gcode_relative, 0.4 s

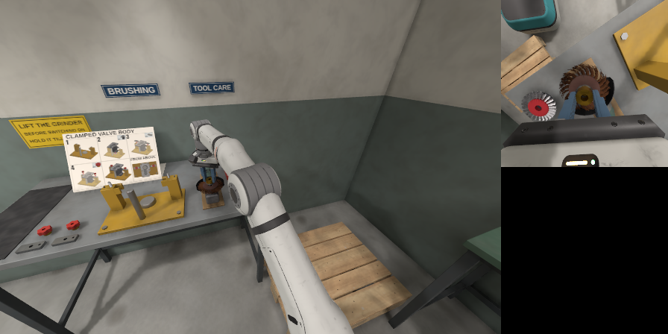R 592 427 934, 0 -1 -100, 3 100 -1, 31. Base. Camera 13 163 1367, 85 12 -52, 14 -99 0

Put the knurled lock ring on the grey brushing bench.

G91 G1 X0.0 Y-0.8 Z2.9 A0.0 B0.0 C-1.2 S0.0
